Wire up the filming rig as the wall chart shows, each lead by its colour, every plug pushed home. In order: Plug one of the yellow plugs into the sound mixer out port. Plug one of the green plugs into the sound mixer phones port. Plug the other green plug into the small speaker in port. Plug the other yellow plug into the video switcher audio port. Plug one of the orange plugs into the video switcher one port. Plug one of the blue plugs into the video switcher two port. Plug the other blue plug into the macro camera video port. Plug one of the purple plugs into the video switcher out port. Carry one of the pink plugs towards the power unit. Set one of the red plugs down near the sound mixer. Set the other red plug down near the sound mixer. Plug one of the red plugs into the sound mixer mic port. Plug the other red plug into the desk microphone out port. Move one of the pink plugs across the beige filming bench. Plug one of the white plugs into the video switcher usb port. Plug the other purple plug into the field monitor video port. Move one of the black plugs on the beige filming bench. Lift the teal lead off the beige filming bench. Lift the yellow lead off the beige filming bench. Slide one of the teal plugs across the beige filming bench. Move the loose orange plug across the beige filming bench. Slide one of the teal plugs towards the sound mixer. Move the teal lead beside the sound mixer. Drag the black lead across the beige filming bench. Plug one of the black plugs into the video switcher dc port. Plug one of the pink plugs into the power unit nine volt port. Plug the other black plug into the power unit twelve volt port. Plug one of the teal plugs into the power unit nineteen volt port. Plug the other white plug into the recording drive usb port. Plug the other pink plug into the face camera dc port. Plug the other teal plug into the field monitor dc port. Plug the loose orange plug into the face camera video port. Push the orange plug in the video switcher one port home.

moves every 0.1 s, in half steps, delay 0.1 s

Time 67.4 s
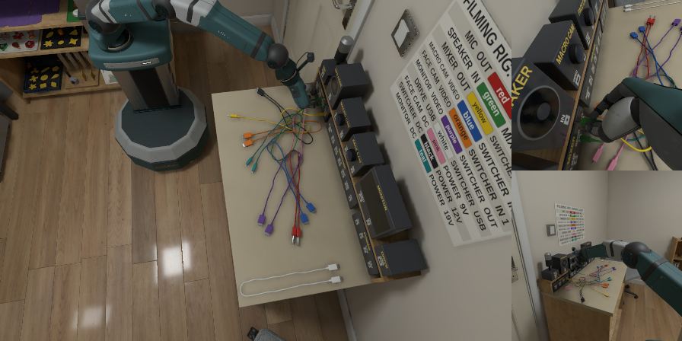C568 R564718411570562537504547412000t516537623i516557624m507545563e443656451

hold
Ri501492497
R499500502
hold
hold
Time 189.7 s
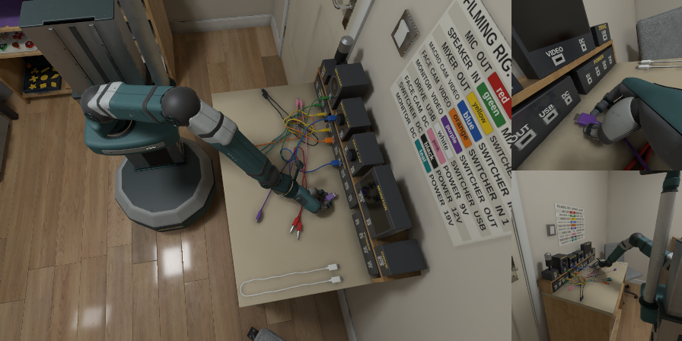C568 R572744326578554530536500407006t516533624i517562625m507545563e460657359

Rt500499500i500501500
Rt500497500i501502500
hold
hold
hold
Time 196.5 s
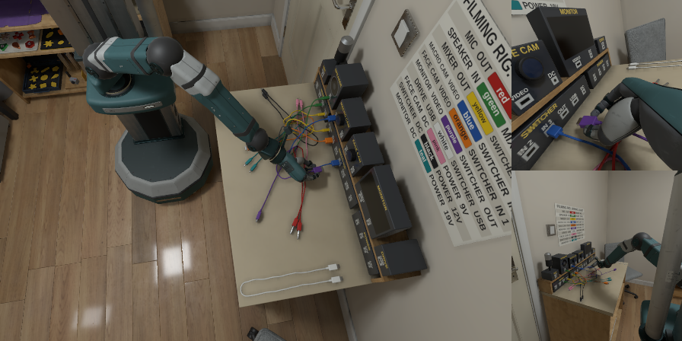C568 R561734348581555522526500403007t514531624i516562625m506544563e448653395

hold
Rt503513497m500501500
hold
hold
R519506495
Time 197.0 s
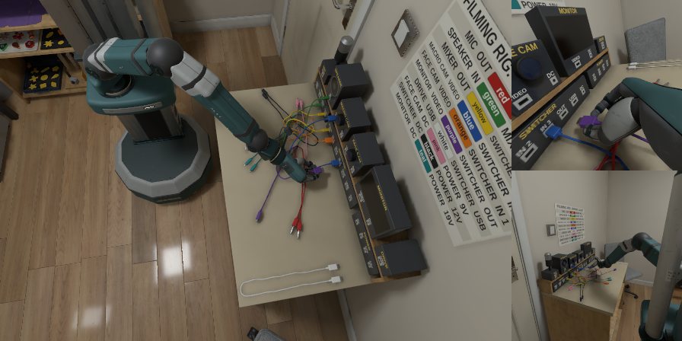C568 R561734348581555522526500403007t515531624i516562625m506545563e448653395

R538512490498498499500
R550518485
R551516484498498496500t502516495i502484495
R546516485t502519493i502481493
R539514488t503522492i503479492
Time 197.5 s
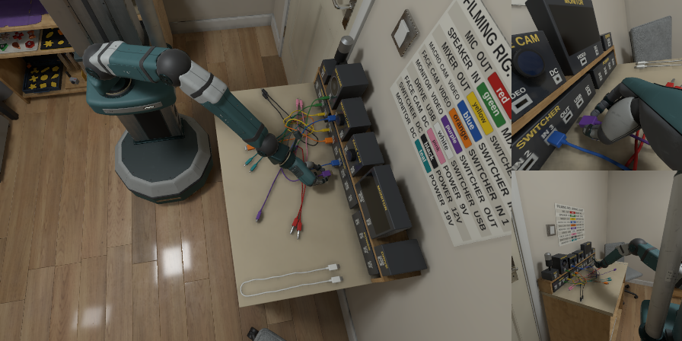C568 R571737346581554522527499404007t515531624i516562625m506545563e452663393

R524508491498500499500t503525490i504476490
Rt503527489i505473488
Rt502520493i504479492m500500499
R498498499t501512496i502486496
Ri501487496
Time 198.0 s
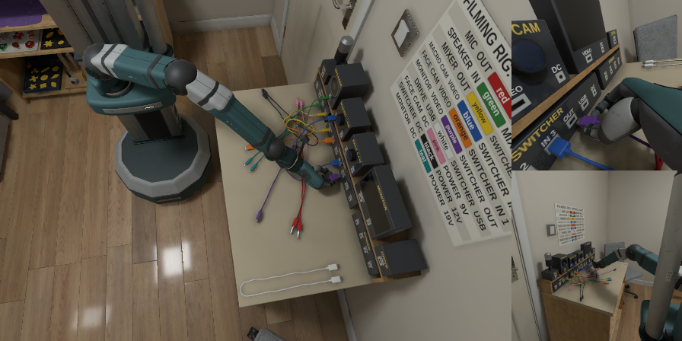C568 R576739344581554523528498404006t515532624i516562625m506545563e455670393

hold
R503500502499500497500
R510500506
R515500506499498497500
R512498503
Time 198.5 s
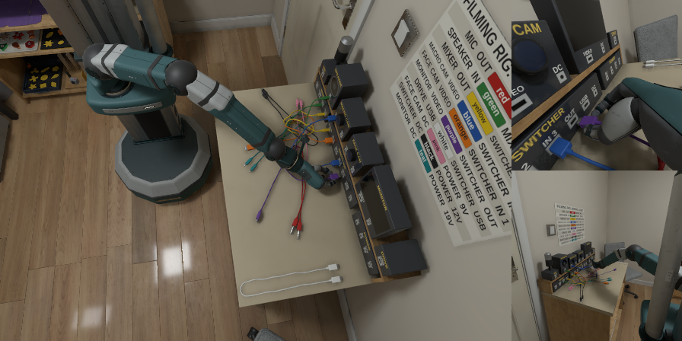C568 R577739344582553523528497404007t515532624i515562625m506545562e455671393

R511500502
R511500502
hold
hold
Rt502515495i503484494m500500501
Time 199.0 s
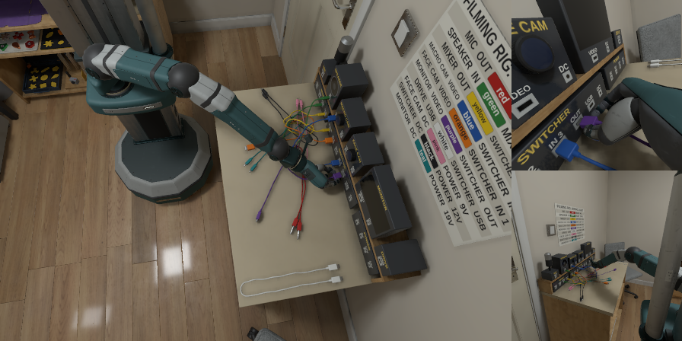C568 R580739345582553523529497404007t514532624i515562625m506545562e456674393

R502500501t503518494i504481493
Rt503521492i504478491
R502500504t504526490i504474489
R504500509500498500500t504528488i504472487
R505500515
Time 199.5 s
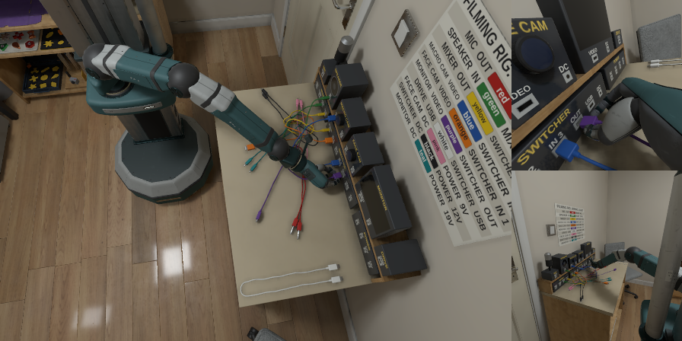C568 R580739345582552523529497404006t514532624i516562625m506545563e456674393

R510502518
R516502521500496500500
R518504524
R518504524498496499500
R514504520t504525490
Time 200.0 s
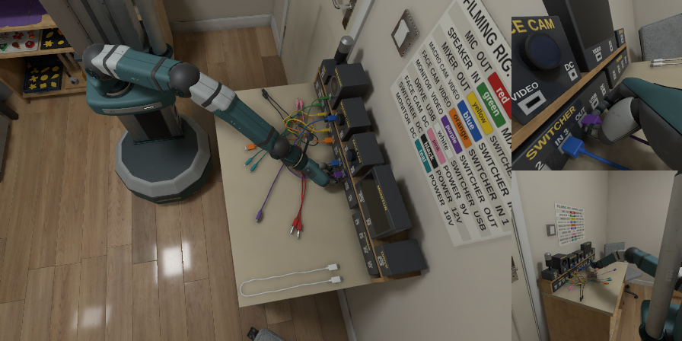C568 R581739347582552524530497405005t515534623i515564625m506545563e457674394

hold
hold
R508502514t501512496i503483495
R506500510t500500499i500499500
R505500507t500498500i500502500
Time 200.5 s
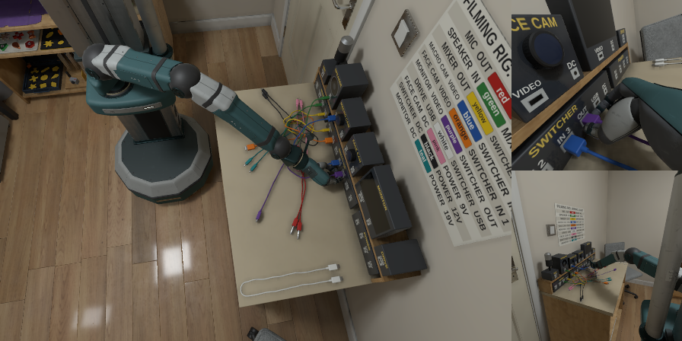C568 R582739347582552524531496405005t515535623i515565626m506545563e457675394

R501498503500500500500t500496500i500503500
R489492498t500492501i500502499m500500502
R479482497500502500500t500492501i501501499m500499506
R470476496t500494501
R464474495500502500500i500499500m500500506
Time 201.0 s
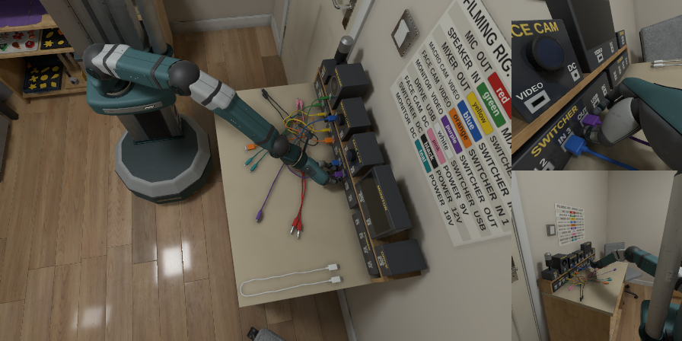C568 R580738348582552524530496405014t515528623i515570625m506544565e456672394

R451472497500504500500t500498501i500499500m500500506
R439470497500504500500m500500502
R439472497500504500500i500499500m500500502
R450478498m500500502
R473488503502502501500
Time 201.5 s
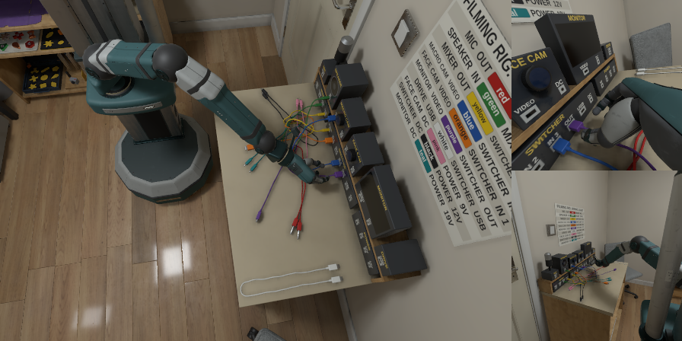C568 R567730346583552521527496404018t515524624i515570625m506544572e449656394

R492494502
hold
hold
R495472501492496509500t501505500i500496500
R489444503483490518500
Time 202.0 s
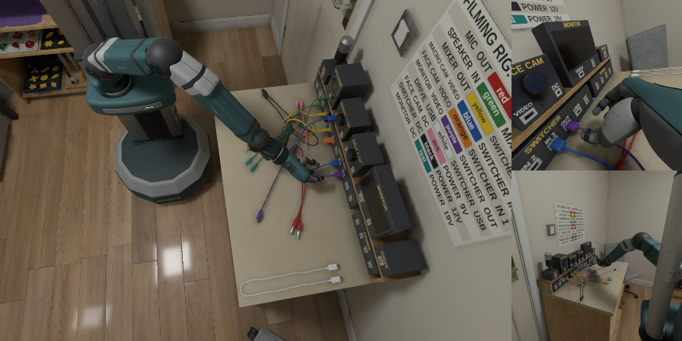C568 R563729346583552520526496404017t515524624i515570625m506544574e447653395

R484414507471482529500t500505500i500496500
R483408513461472542500t500502499
R486424520455464550500t500509498i501491498m500500498
R489452526452456551500t500503499i500497499m499500500
R493470528452452551500t501508498i501492498m500500498
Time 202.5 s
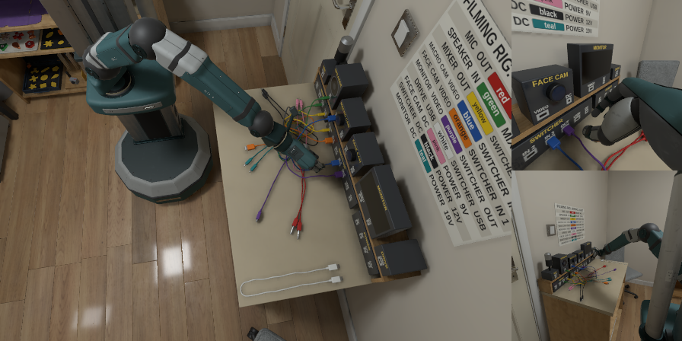C568 R559711348560578516548481414007t515531624i515564625m507544573e440640399

R494476529452448551500t500499500i500501500m500500501
R493480531455444550500t501503499i501496499m500500499
R493484531457442546500t500496501i500503501m500500502
R492484530460442544500t500501500i500498500m500500499
R490484529463444539500t499495502i498505502m500500502
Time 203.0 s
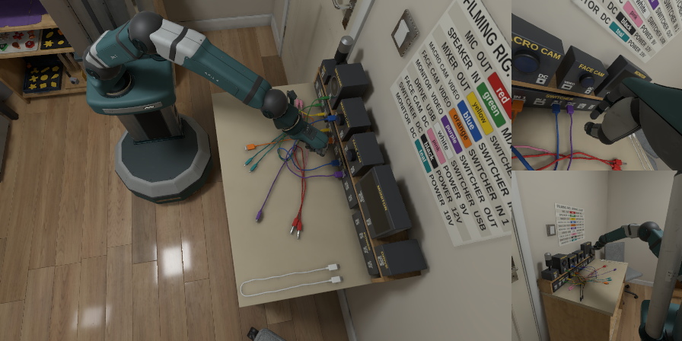C568 R555706355517598495588483456000t516536623i517559624m506543573e440640402

R493488524473454530500i499504501m500500501
R497492517482468519500
R498498508491484511500i500501500
Rt500499500
hold
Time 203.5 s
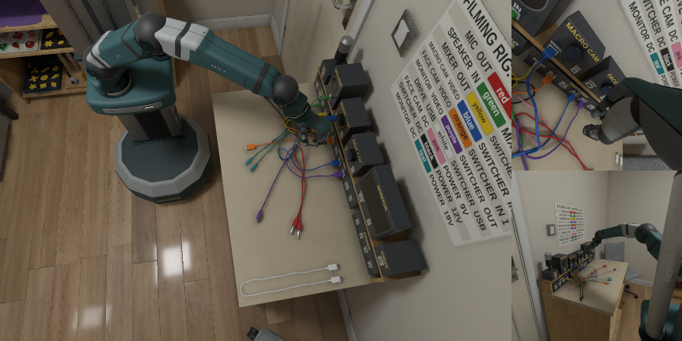C568 R553703359499597476600500492007t515531624i515563625m506543574e443642403

R500500500500500500500
hold
R500498500 B499500500
B491500498
B476500495
B460500492
B450500491
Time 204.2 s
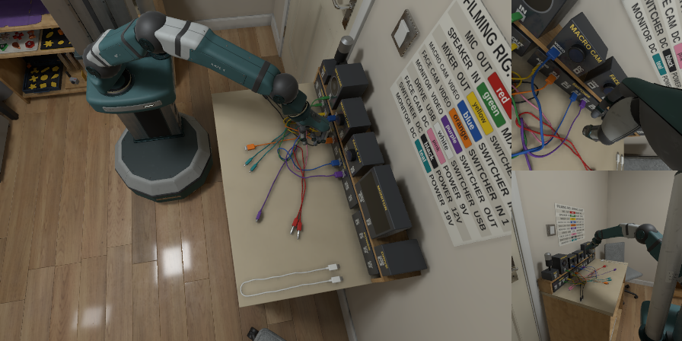C568 R552704361498597476600500492008t515530624i515563625m506543574e442642407

B446501489
B449501489
B458500492
B473500497
B486500498
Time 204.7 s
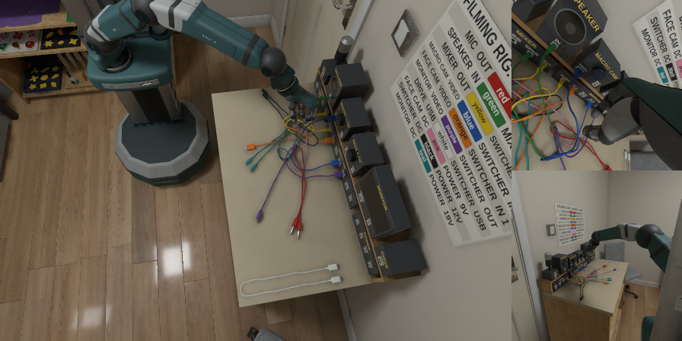C568 R545703382497597476599500489008t515530624i515563625m506543574e437642430

B487500500
B474500504
B458500506
B448500507
B446500507
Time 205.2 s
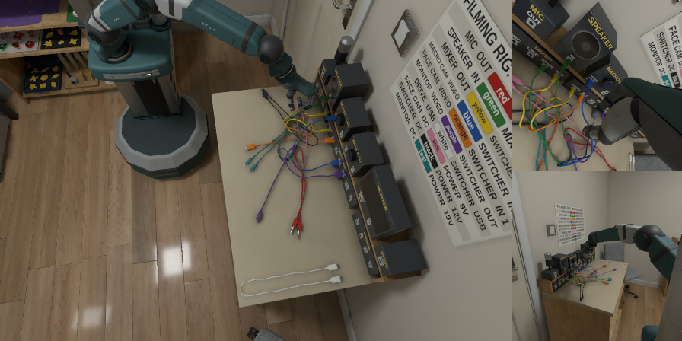C568 R544703395497597476599500489008t515530624i515563625m506543574e436642443

R499502497 B450500507
B461500506
B476500504
hold
hold
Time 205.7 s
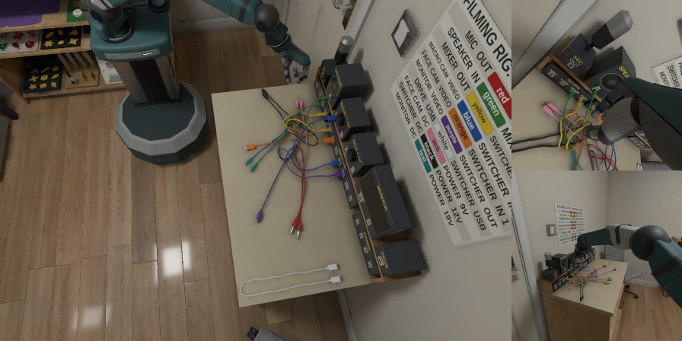C568 R542703421498597476600500491008t515530624i515563625m506543574e433642466

hold
hold
hold
hold
R508518510500498500500
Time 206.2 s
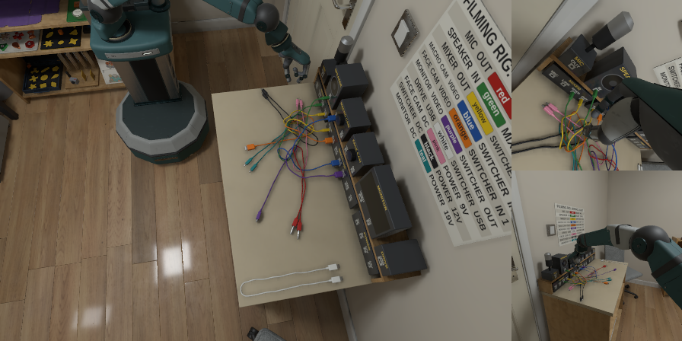C568 R542703421498597476600500491008t515530624i515563625m506543574e433642466

R517538522500496500500
R528562535500494500500
R534576541500492500500
R535584532500494500500
R534586517500496500500
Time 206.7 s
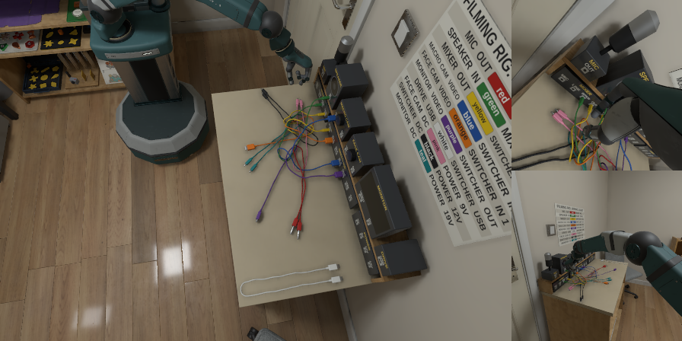C568 R547715427498597476600500495008t515530624i515563625m506543574e438647468

R526572506
R515550502
R507524500499500497500
hold
hold
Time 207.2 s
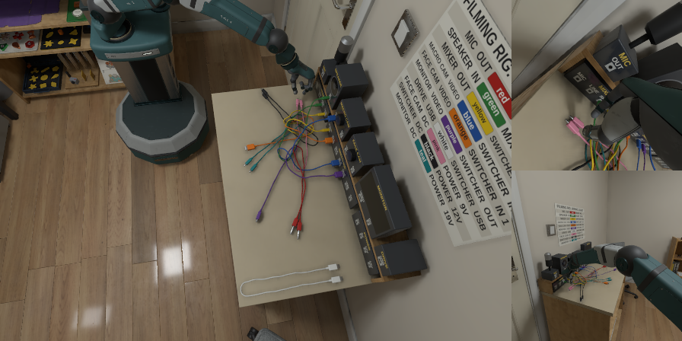C568 R553730429499597476600500497008t515530624i515563625m506543574e444656467

hold
R493514484500502500500t500498500i500502500
R488530470500504500500
R485540459500506500500
R484540460500506500500
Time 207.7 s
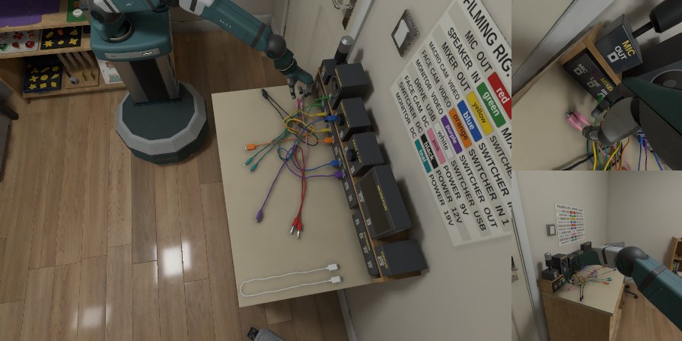C568 R552735425499597476600500495010t515529624i516564625m506543574e444657466

R487538467500506500500
R492538479
R502528489
R510514494
R514504496
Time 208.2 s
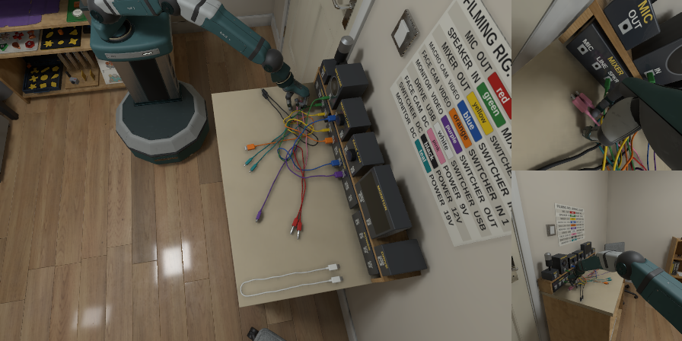C568 R550743419498597476600500492011t515528624i516565625m506543574e445662462

R514500499
R504500500
R496496500i499502501
R493496500
Ri499501500
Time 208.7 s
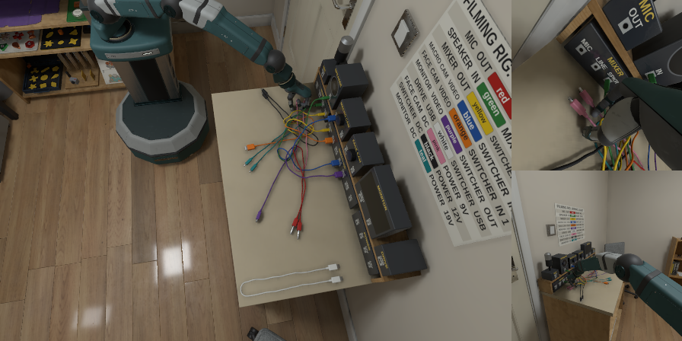C568 R552743418498597476600500492011t515528624i515566626m506543574e446665462

hold
hold
R502500508t500501500i500498500
R503502518500498500500t501506499i501494499m500500499
R502502524500496500500t500501500i500499500m499500500
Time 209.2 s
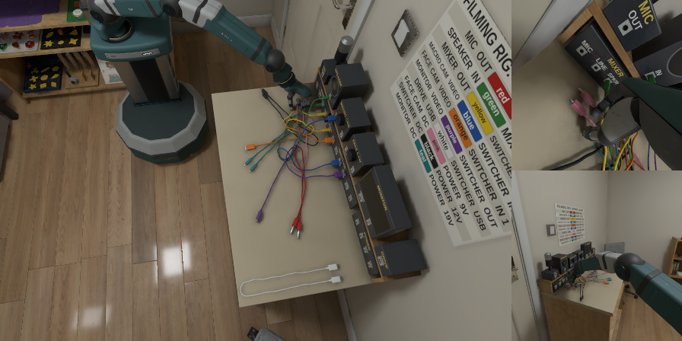C568 R552743420498597476600500492010t515529624i515565625m506543574e446664462

R502502524500496500500m500500501
R503500523m500500501
R502502520500498500500t500499500
R502502513500498500500
hold
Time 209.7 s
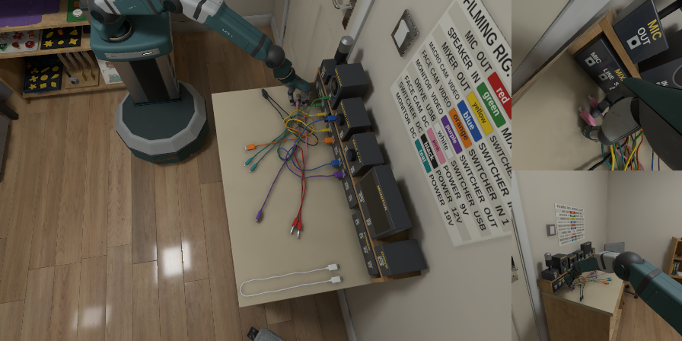C568 R552744425499597476600500495009t515530624i515564625m506543575e446662464

R501502503
R499502502
hold
hold
Rt501505500i501496500
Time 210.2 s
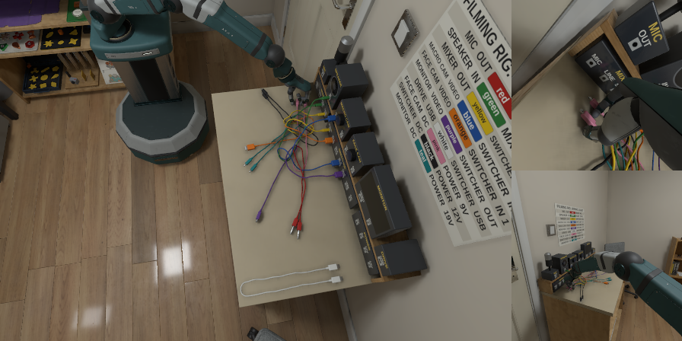C568 R552744425499597476600500495009t515530624i515564625m506543575e446662465

hold
Ri500495500
Rt500504500i501494500
Rt500504500i501494500
Ri501493499
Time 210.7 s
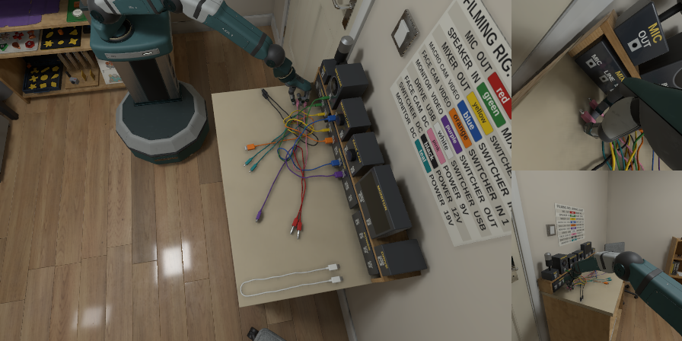C568 R552744426499597476600500495002t516535624i516560626m506543575e446662465

Rt500503499i501494498m500500499
Rt501510496i502487495m500500497
Rt502518493i504480492
Rt502520492i504480491m500500497
Rt502520492i503480491m500500497
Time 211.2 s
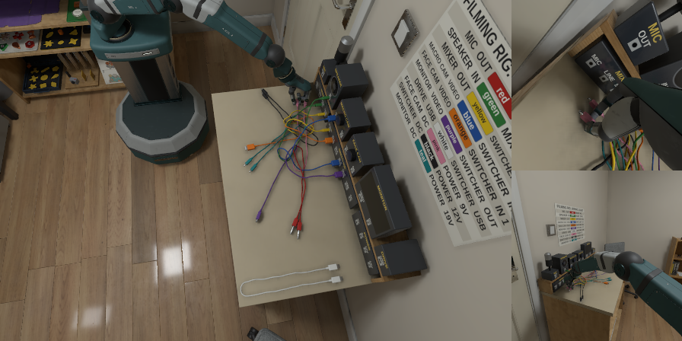C568 R552743425499597476600500495000t516537624i519557626m506544572e446662465

Rm500500497
Rt506519493i494482492m500500497
Rt510516494i492484492m500500497
R500500500t509513495i494486493m500500497
R500484500t511515495i500482492m500500497
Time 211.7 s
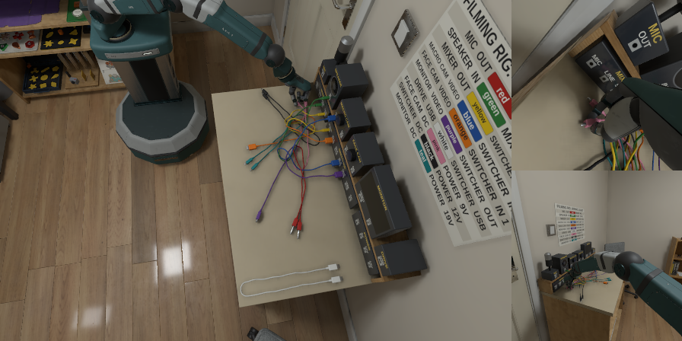C568 R552744426499597476600500495000t506541622i519553624m506544567e446662465

R499466502t510512496i501486494m500500497
R499456502t510507498i501492497m500500497
R501460503t509505499i499496498m500501498
R502474501i500495498
R500488500t507508499m500501499
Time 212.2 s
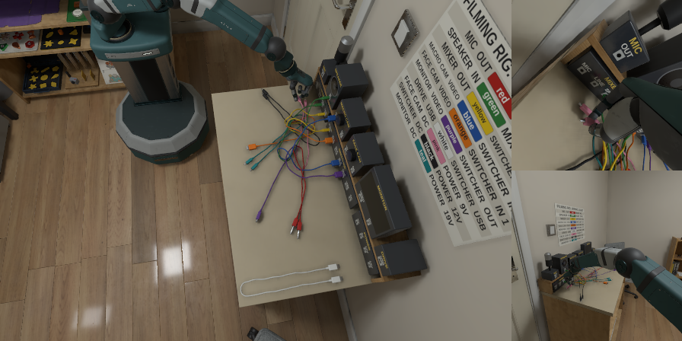C568 R552736426499597476600500495000t508537623i518554625m506544563e444659466

Rt503508498
Rt502511496i501490496
Rt501513495i501488495
Rt503515495i502486494
Rt504516494i503484493
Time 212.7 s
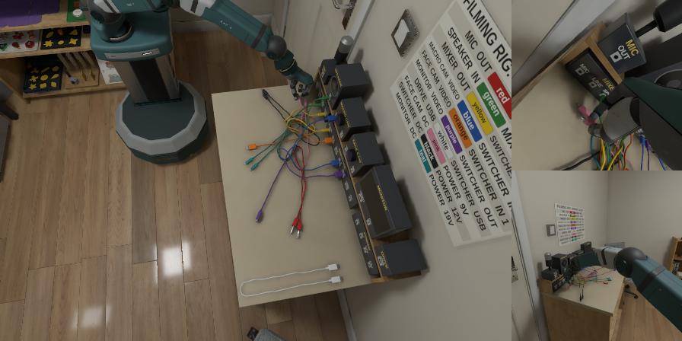C568 R552735426499597476600500495000t507537623i517554625m506545562e444658466

Rt505517494
Rt506517494i501485494
Rt511515495i498486493
hold
Ri496489494
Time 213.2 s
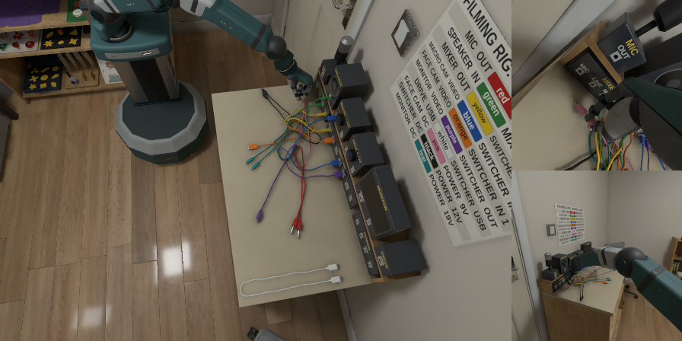C568 R552735426499597476600500495000t504547619i524547623m506545562e444658466

hold
Ri494491496
hold
Rt511505499i495489494
Rt515506500i500487493
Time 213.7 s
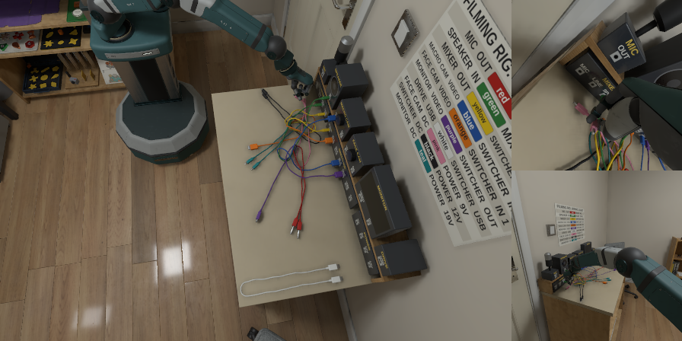C568 R552735426499597476600500495000t500551617i519546623m506545562e444658466

hold
hold
hold
hold
Ri500500501
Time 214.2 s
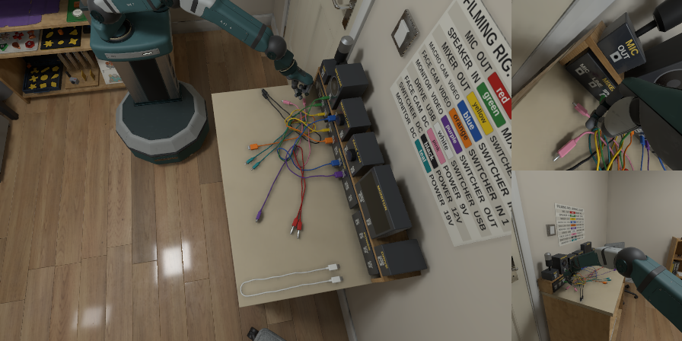C568 R552735426499597476600500495000t509553618i520536617m506545562e444658466

Rt506486506i497518508m500499503
Rt506490506i497514508m500498512
Rt506489505i497513506
Rt507499501i499503501m500500506
Rt507497503i499505502m500501499
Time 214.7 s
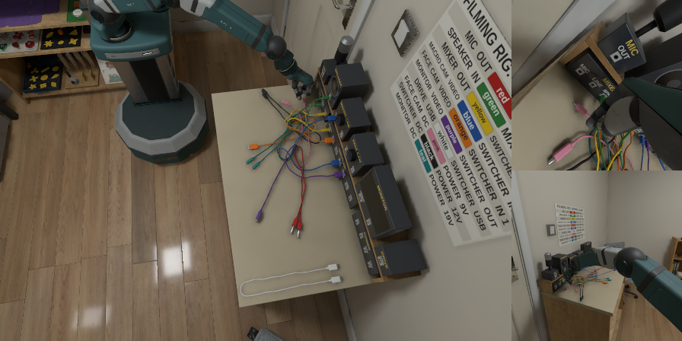C568 R552735426499597476600500495000t508550620i518542623m506543573e444658466

Ri500506502m500500497
Rt506494503i500508503m500500498
Rt506493503i500509503m500499501
Rm500500502
Rt505494503
Rt505495502i500508503m500500502
hold
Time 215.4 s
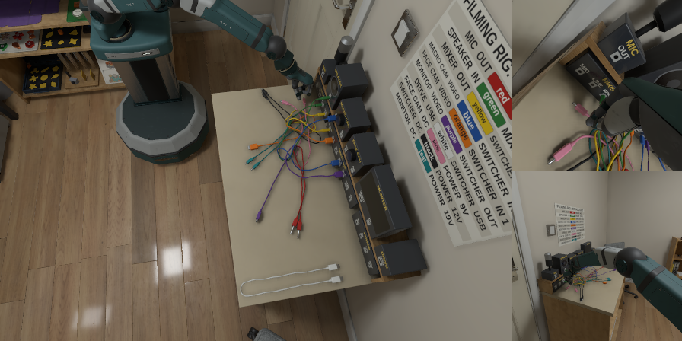C568 R552735426499597476600500495000t508548622i519543623m506544573e444658466

hold
Rt504495502i501507502
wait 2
Rt503495501
hold
Rt503496501i501507502
Rt502498501i501505502
Rm500500499
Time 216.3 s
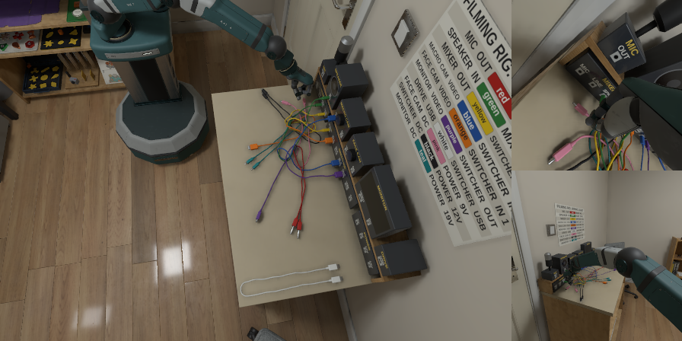C568 R552735426499597476600500495000t509547621i520544623m506543574e444658466

Ri501505502m500500498
hold
Ri501504501
hold
hold
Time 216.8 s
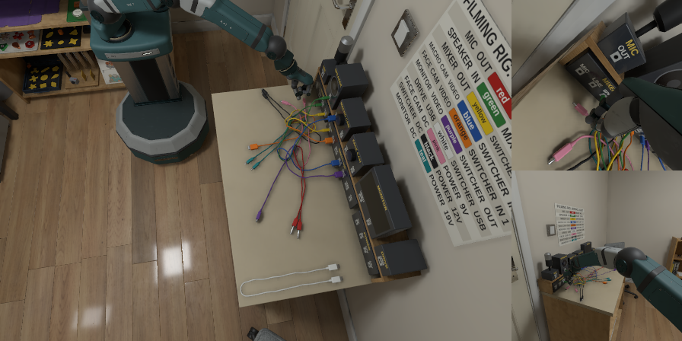C568 R552735426499597476600500495000t509547621i521546624m506543572e444658466

Rt502498501
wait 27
Rt502496501i501507502m500500501
Rt502489502i500512504m500500502
Rt502484501i500518503
Rt502486501i500513502
Rt501492500i498511500m500500501
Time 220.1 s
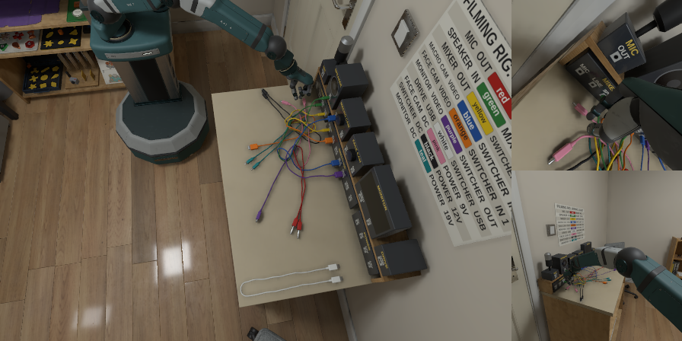C568 R552735426499597476600500495001t511534623i521557627m506543574e444658466

Rt502497500i498505499
Ri498503499
Rt502500501i498501500
Ri498500500
hold
Rt501500500i498500499
Rt501500500
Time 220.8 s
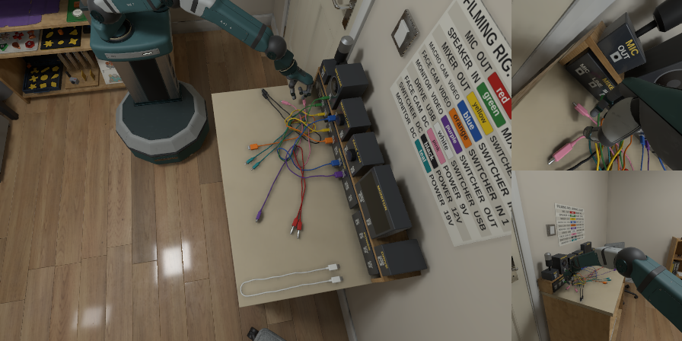C568 R552735426499597476600500495009t514529624i516564626m506543574e444658466

R497500501t501497500i499504500
R482506499496494500500t501496501i499504500
R461512496488488500500
R448520493486486501500
R451528492487488499500
R470534492491494499500
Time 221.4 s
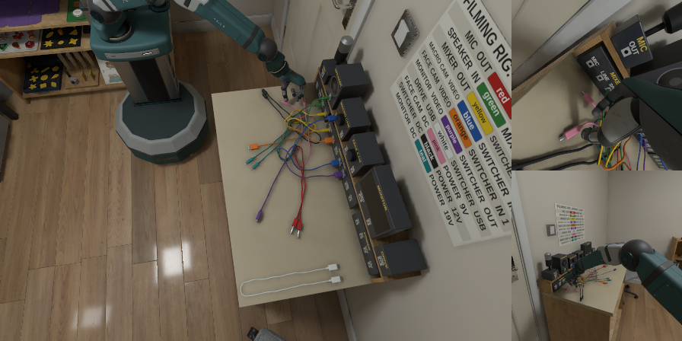C568 R545738425501595468600500503015t515525625i515568625m506543574e441652466

R488534493
R503524502499498502500
R514510515
R519500523500496500500
R522502522500496500500t501500499
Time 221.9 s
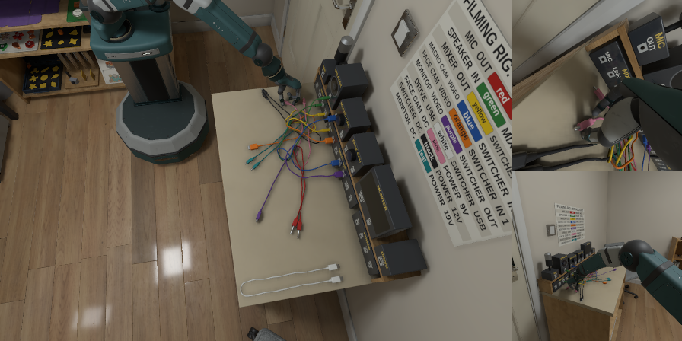C568 R544744426502594466600500506015t515525625i515568625m506543574e441652466

R524500519500496500500
R527500518500496500500
R527500513
R526500511500498500500
R518500506i500501500
